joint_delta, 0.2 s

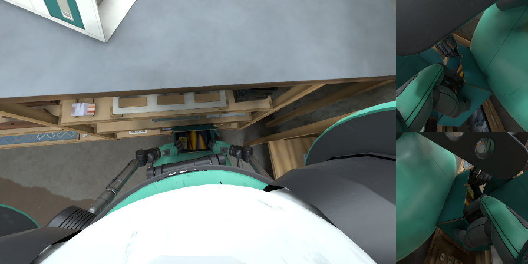R joints -12 8 2 64 96 -47 -164, 222 -170 306, 42 11 -90, 13 97 18, 5, tips 16 32 124, 24 51 124, 4 53 125, -13 55 121, -27 54 109. L joints 6 18 -36 58 109 -40 -161, 256 50 312, 35 -32 -88, 22 94 -26, 25, tips 15 -26 124, 20 -69 125, 4 -64 124, -13 -63 122, -27 -65 109. Torso joints 119. Base. Head -12 62. Camera 180 -13 1112, 17 -10 -98, -20 -98 6

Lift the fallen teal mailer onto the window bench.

R500501500499501498502495t502527489i496495498m500497499r501497499l501498500 L503495498493496507498480t503472490i500515496m500504499r500500500l500500500 B500500500
